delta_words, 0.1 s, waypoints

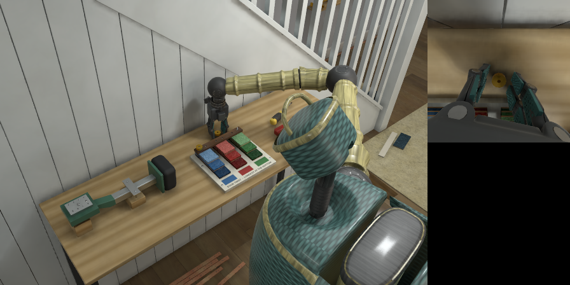R 24 1265 1455, 0 100 -1, 94 0 35, 46. Camera 1289, 0 68 74, 100 -1 0

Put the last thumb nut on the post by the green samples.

R right 1 down 3 tipaway 0 close 1
